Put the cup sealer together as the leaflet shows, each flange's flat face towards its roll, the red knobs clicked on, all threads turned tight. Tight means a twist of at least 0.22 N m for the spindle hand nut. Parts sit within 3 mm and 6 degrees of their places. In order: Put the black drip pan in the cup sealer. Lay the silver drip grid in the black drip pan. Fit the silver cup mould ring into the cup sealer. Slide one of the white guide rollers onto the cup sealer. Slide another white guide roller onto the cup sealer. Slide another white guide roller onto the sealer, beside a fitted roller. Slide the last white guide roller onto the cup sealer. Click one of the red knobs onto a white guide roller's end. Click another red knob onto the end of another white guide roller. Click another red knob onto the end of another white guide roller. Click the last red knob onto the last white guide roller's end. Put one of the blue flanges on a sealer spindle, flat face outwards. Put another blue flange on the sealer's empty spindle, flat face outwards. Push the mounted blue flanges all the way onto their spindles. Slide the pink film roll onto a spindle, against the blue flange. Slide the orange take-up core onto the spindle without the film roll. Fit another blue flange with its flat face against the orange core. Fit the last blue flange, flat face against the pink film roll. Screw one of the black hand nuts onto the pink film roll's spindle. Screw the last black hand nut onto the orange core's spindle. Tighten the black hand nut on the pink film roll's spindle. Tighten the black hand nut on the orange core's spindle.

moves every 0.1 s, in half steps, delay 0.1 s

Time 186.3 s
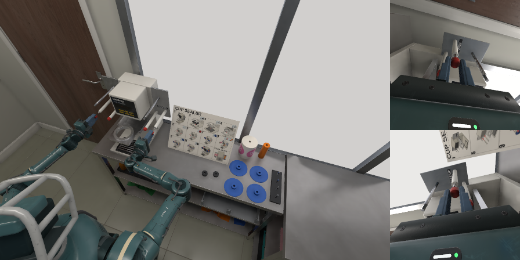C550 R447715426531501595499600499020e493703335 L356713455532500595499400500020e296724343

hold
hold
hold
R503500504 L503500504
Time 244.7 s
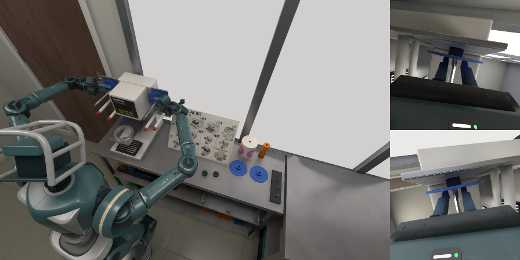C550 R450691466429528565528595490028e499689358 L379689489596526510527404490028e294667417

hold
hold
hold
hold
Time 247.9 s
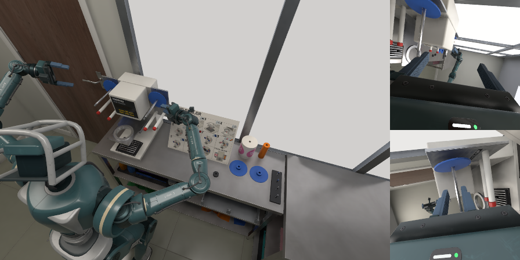C550 R463685445430527566528595490028e512688337 L347649462596527510528405490110e271668394

hold
hold
B500499500
B501496500
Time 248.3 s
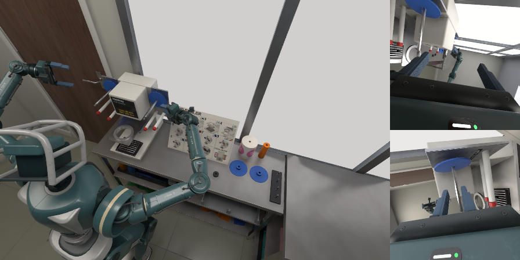C550 R463685445430527566528595490028e512688337 L347649462596527510528405490110e271669394

B501494499
B502491499
B502489499
B503487499
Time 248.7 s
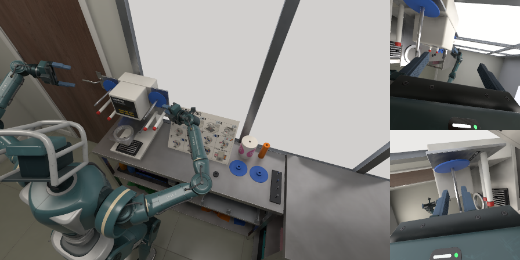C550 R466685444430527566528595490028e514688336 L349649461596527510528405490110e273669393

B503485499
B503482498
B504480498
B505478498
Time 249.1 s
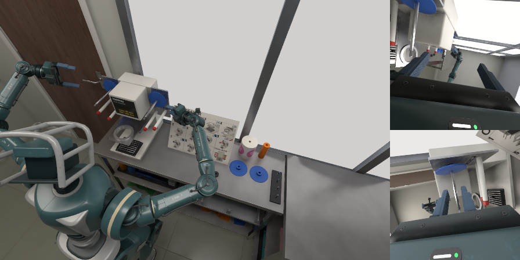C550 R473685442430528566528595490028e520688334 L356649460596527510528405490110e280669392

B505476498
B505474498
B505472498
B506470497
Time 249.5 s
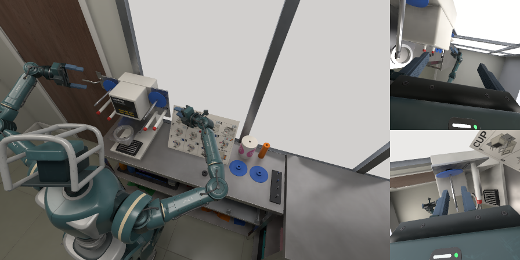C550 R484685439431528567528595489028e530688331 L367649458596527509528405490110e291669390

B506469497
B507467497
B507465497
B507465497
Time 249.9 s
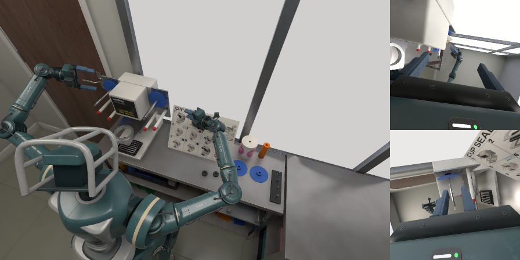C550 R498685435431528567528595489028e544688326 L382649455596527508528405489110e305669388

B507463497
B508462497
B508461496
B508460496
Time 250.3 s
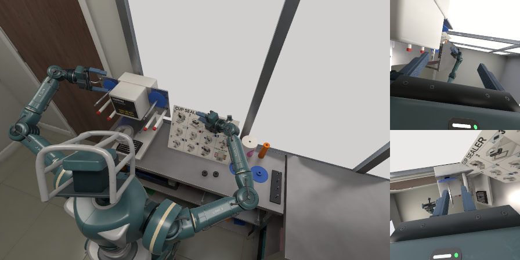C550 R514685431432528568528595489028e559688321 L398649451596527508528405489110e321669385

B508459496
B508459497
B508460497
B508459496
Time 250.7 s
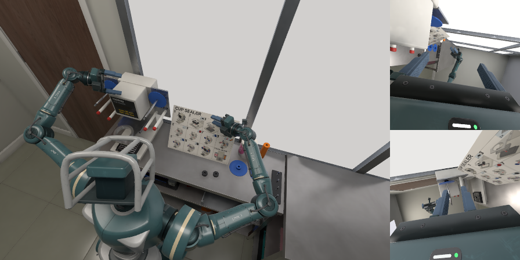C550 R535685424433527569527596489028e581688314 L419649446596527506528405489110e343669381

B508459496
B508459496
B508459497
B508459497
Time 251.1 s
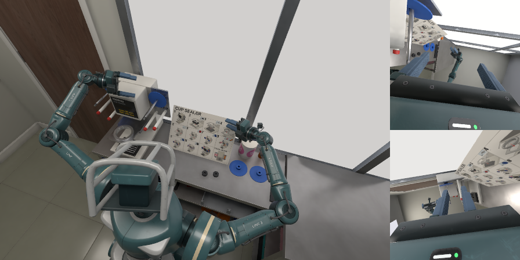C550 R551685419434527569527596488028e594688309 L436649442596527505528405489110e356669378

B508460496
B508461496
B508463497
B508463497
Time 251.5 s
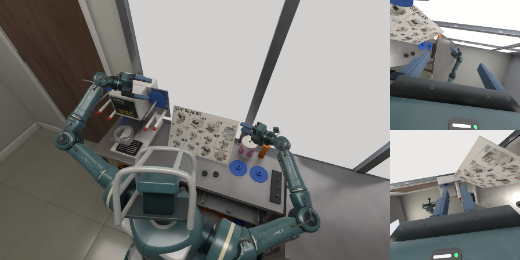C550 R569685413434527570527596488028e610688303 L454649438596527504528405488110e374669374

B507464497
B506466497
B506467497
B506468497
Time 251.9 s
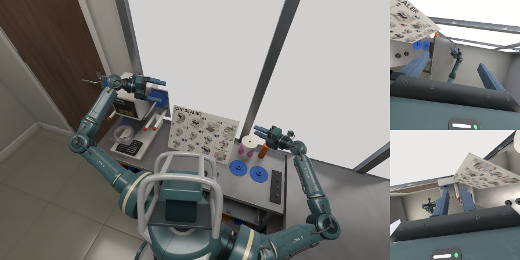C550 R585685408435527571527596488028e626688297 L470649434596527504528405488110e390669371

B506470497
B506472497
B506474498
B505475498
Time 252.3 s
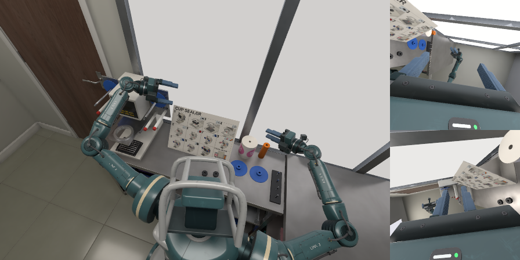C550 R599685403436527571527596488028e638688292 L484649430596527503527405488110e403669368

B504477498
B504480498
B504482499
B503485499
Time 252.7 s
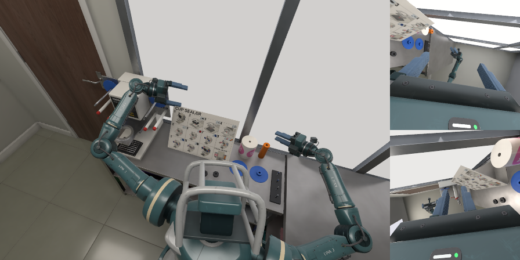C550 R609685400436527572527596488028e648688288 L495649427596527502527405488110e413669365

B503487499
B502489499
B502491499
B501494499
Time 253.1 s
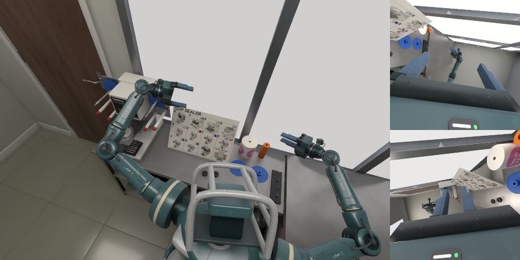C550 R615685398436527572527595487028e654688286 L501649425596527502527405488110e419669364

B501497499
hold
hold
hold
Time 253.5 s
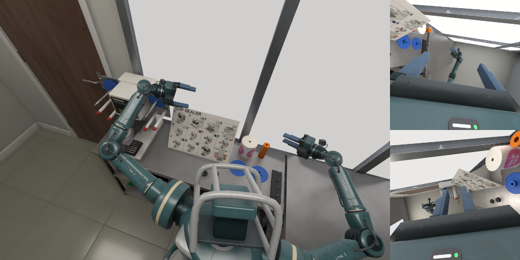C550 R617685397436527572527596487028e655688285 L503649425596527502527405487110e421669364

hold
hold
hold
hold
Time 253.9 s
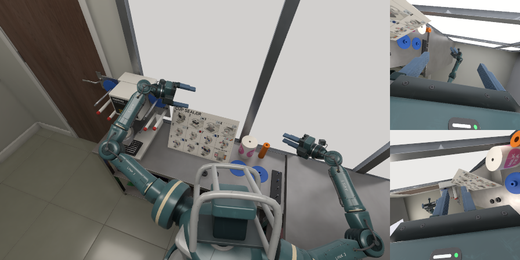C550 R617685397436527572527595487028e655688285 L503649425596527502527405487110e421669364

hold
R501506503502500496500 L503502499499498497500
R501512503504498493500 L507502499498496495500
R501522507505496487500 L513506500495494488500
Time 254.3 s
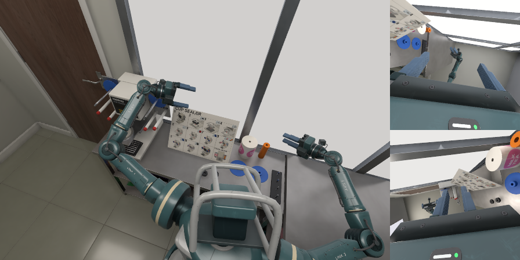C550 R617686397437528572528595488028e655688285 L503649425596527502527404488110e421669364

R503532511508496481500 L521508500493490483500
R505546516511494476500 L527512501490486476500
R506554519512494470500 L532512499490482472500
R506556519514494466500 L535514498489482469500
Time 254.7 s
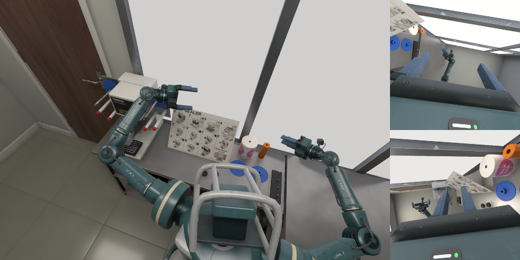C550 R618692399438532572540591494028e655690287 L507651425598515508516401494110e418676363

R506560519514492465500 L535514498489482469500
R507560522514492465500 L534516500488480468500
R507560522514492465500 L533516502488480468500
R507558520514492465500 L531516501488480468500
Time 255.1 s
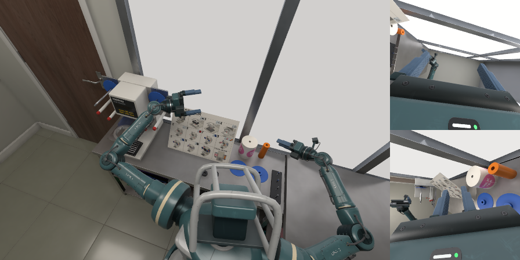C550 R619705404443540572562578506028e653693290 L515654425597494522493400504110e416689362

R507560520514494465500 L532514499488480468500
R507556520515494467500 L530514500488482471500
R506552519513494471500 L526514503490482472500
R507552517512494470500 L525516504490482472500
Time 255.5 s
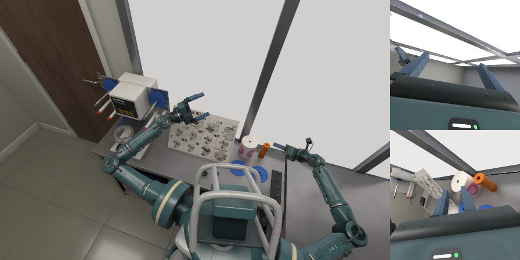C550 R621717408450545574579559518028e652697293 L521657425590476536470405510110e416696361

R507554520514494466500 L528518504488482471500e536580526
R507558520514492465500 L533520502487482470500e554600531
R509558521514492466500 L534522500486482472500e568606530
R509558521514492466500 L534522500483482473500e576600527
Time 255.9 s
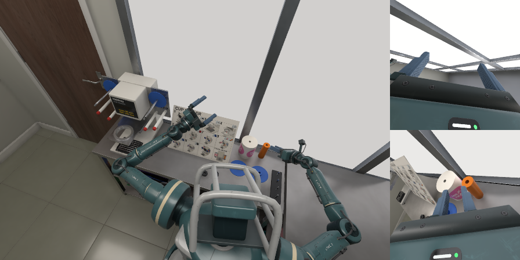C550 R622729412457549576589536527028e650701296 L527661426577461550449415512110e423712366

R507554522515492467500 L534524500480484473500
R507548517513494471500 L537526499477488476500
R506540514512496474500 L539530498470490479500
R504528509507498483500 L541530499469490481500
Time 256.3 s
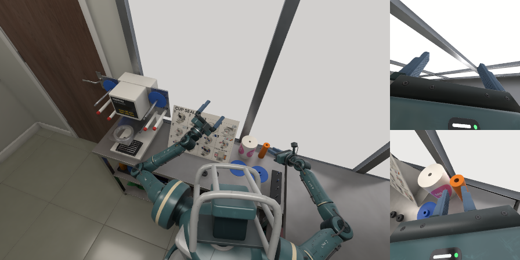C550 R624741416464550579593511535028e648706299 L535666426562456565432429517110e441731371

R501516507504498488500 L544532499467490482500
R501508503 L544534499467492482500
R502504501501500498500 L543534496467494482500
L543536496467494482500
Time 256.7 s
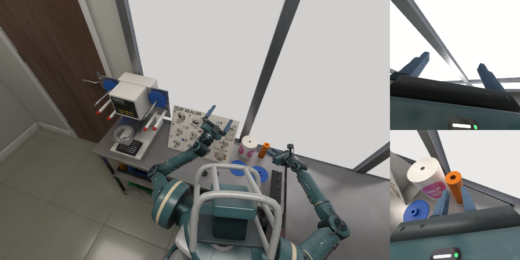C550 R624745418468551580593501537028e647708300 L544673425552465578422444527110e460742373

L543536496467492482500
L544536499467492482500
L545534497467494482500
L545536497466496486500
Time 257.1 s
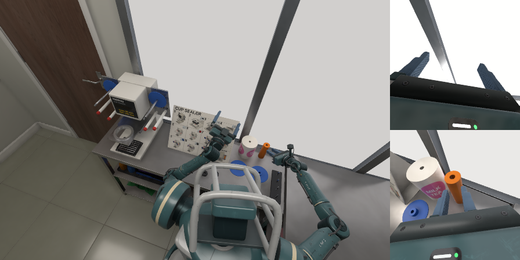C550 R624745418468551580593501537028e647708300 L553680425544479587414463535110e480748371

L546536495466498491500e566500488
L548538494466504495500e556494494
L552540492467510498500e548492496
L554542493469514504500
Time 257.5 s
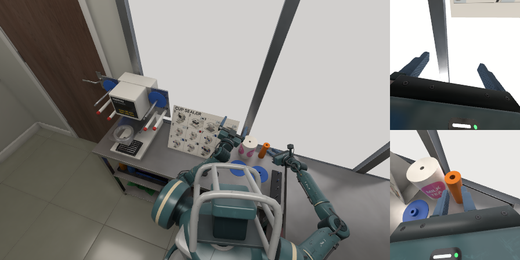C550 R624745418468551580593501537028e647708300 L563688424542498591411479541110e495749368

L556542494468518508500
L555540491467520510500
L553542490467520510500
L554540488468520508500
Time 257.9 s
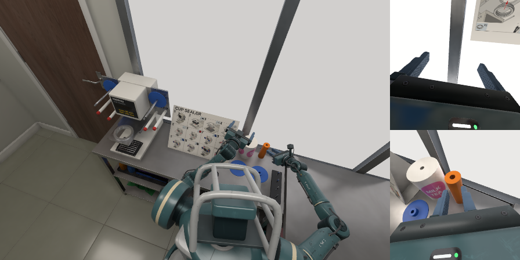C550 R624745418468551580593501537028e647708300 L575697422552521583418487555110e504746368

L554540488468520508500e523478512
L553540490467520510500e521474516
L548542494469520511500
L542540498473522513500
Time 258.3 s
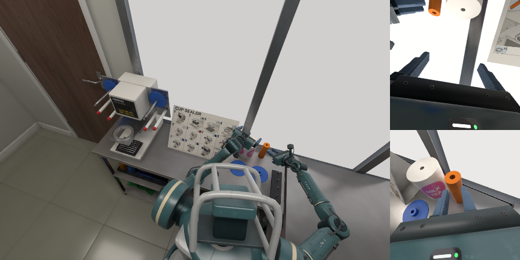C550 R624745418468551580593501537028e647708300 L586706420561543567427496569110e509742370

L534540505477522517500
L524538511481522522500
L517540518485524524500
L512540525487526525500
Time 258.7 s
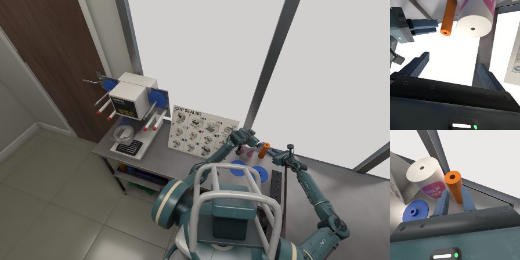C550 R624745418468551580593501537028e647708300 L594714421564561548439501579110e514736372

L508540527488526527500
L506538526489524528500
L506538526490524527500
L506538526490524527500
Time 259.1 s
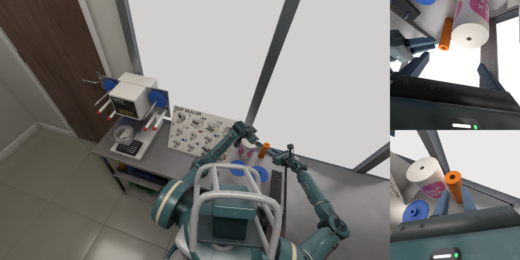C550 R624745418468551580593501537028e647708300 L596723426557576530455499589110e516728378

L506538526490524527500
L506532523489522524500
L503528520491518520500
L501520514494514515500
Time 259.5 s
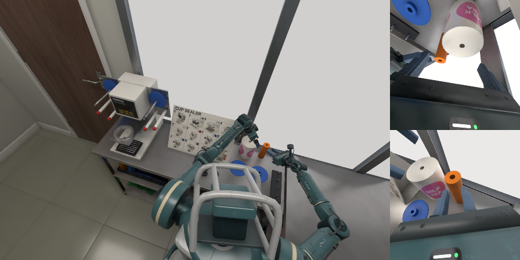C550 R624745418468551580593501537028e647708300 L598730432546588514472499596110e520716381

L501514510497510510500
L501508507499504506500
hold
hold
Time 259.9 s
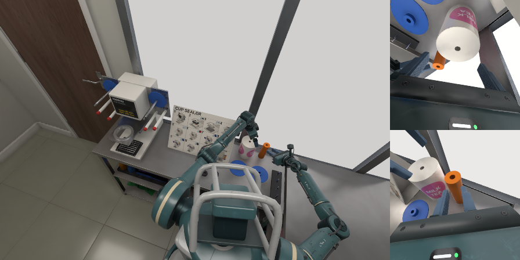C550 R624745418468551580593501537028e647708300 L598734434539592508479500598110e524708382

hold
hold
hold
hold
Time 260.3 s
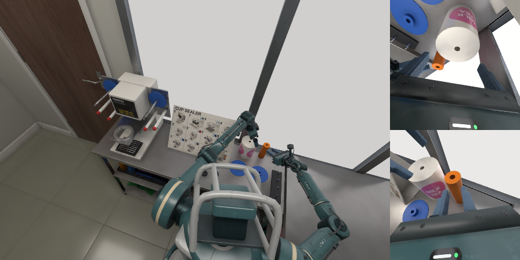C550 R624745418468551580593501537028e647708300 L598734434539592508479500598110e524708382

hold
hold
hold
hold
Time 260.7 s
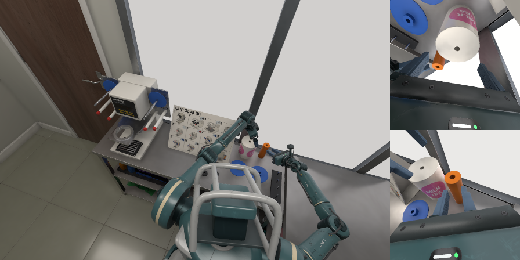C550 R624745418468551580593501537028e647708300 L598734434539592508479500598110e524708382

hold
hold
hold
hold
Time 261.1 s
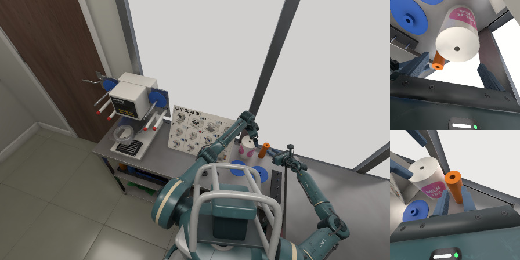C550 R624745418468551580593501537028e647708300 L598734434539592508479500598110e524708382

hold
hold
hold
hold
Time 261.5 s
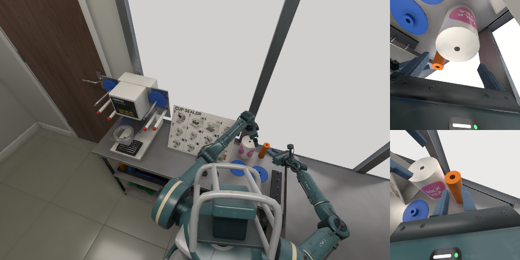C550 R624745418468551580593501537028e647708300 L598734434539592508479500598110e524708382

hold
hold
hold
R500500500500500500532 L500502500
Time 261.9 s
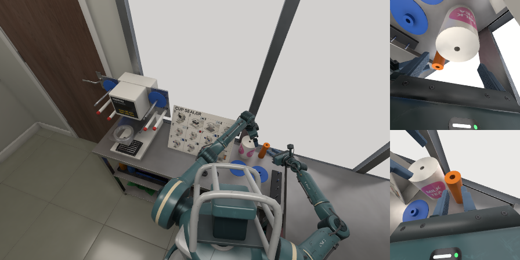C550 R624745418468551580593501537028e647708300 L598734434539592508479500598110e524708382

L500508500
L500518500
L498536499
L498552499
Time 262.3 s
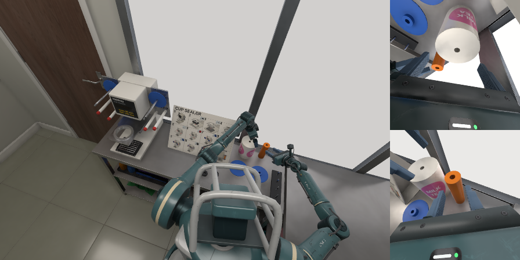C550 R624745418468551580593501537050e647708300 L598735434539592508479500598110e524709382

L498556499
L498550499
L500534500
R499500502 L500518500
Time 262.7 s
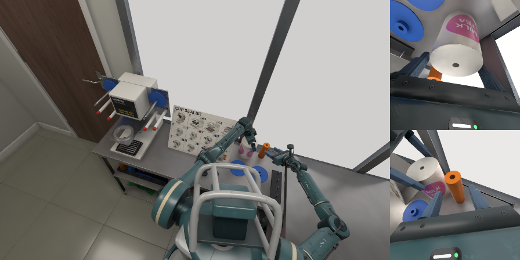C550 R624745418468551580593501537060e647708300 L598746434539592508479500598110e522715380

R496504507
R494508515 L500502500
R490518527
R486524538
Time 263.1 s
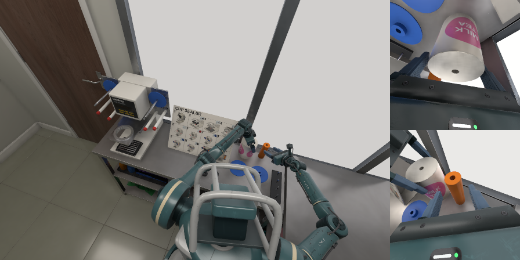C550 R624746419468551580593501537060e646708302 L598749434539592508479500598110e522716380

R483528545
R483526545
R486522534
R494512520
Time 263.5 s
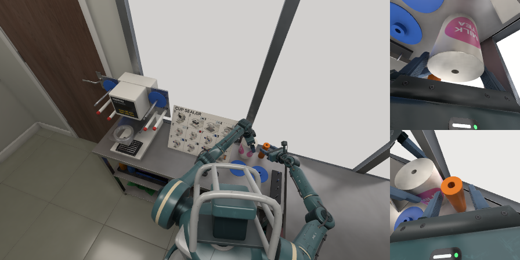C550 R620751428467551580593501537060e638712311 L598749434539592508479500598110e522716380

R498506508
hold
hold
hold
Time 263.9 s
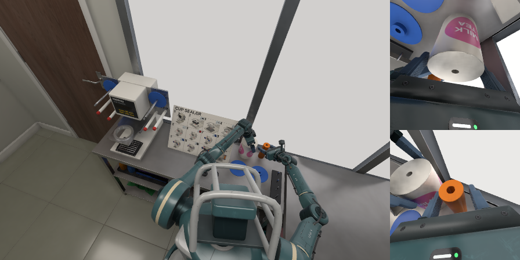C550 R619753431468551580593501537060e635714313 L598749434539592508479500598110e522716380

hold
hold
hold
hold
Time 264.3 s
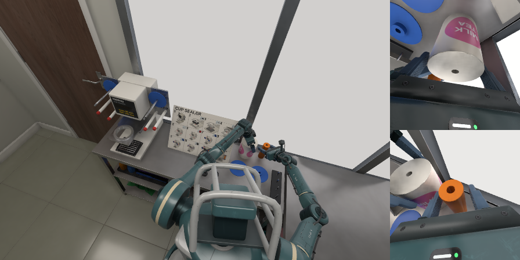C550 R619753431468551580593501537060e635713313 L598749434539592508479500598110e522716380

hold
hold
hold
hold
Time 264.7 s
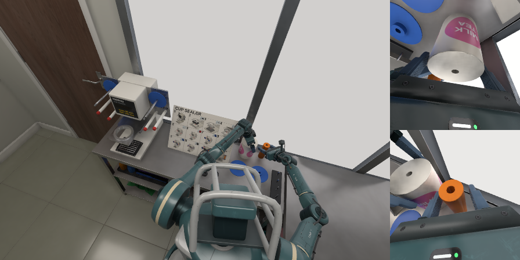C550 R619753431468551580593501537060e635713313 L598749434539592508479500598110e522716380

hold
hold
hold
hold
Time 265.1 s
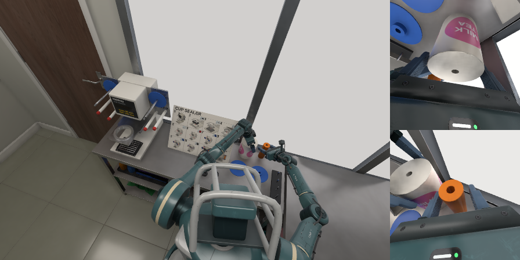C550 R619753431468551580593501537060e635713313 L598749434539592508479500598110e522716380

hold
hold
hold
hold
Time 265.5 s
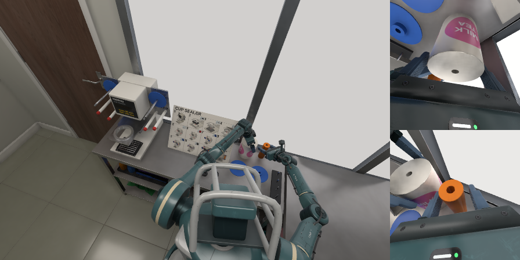C550 R619753431468551580593501537060e635713313 L598749434539592508479500598110e522716380

hold
R499500502500500500460 L500500500500500500460
R499500502500500500460 L500500500500500500460
R500500500500500500460 L500500500500500500460
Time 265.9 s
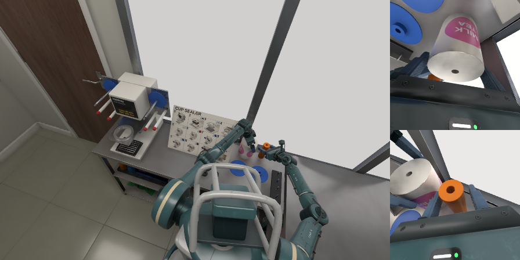C550 R619753431468551580593501537056e635713313 L598749434539592508479500598106e522716380

R500500500500500500460 L500500500500500500460
R500500500500500500460 L500500500500500500490
R500500500500500500490 L500500500500500500490
R500500500500500500490 L500500500500500500490
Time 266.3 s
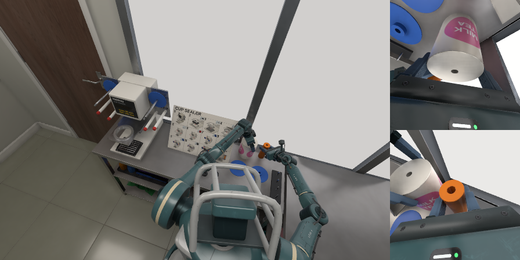C550 R619753431468551580593501537038e635713313 L597749434539592508479500598099e522716380

R500500500500500500490
hold
hold
hold
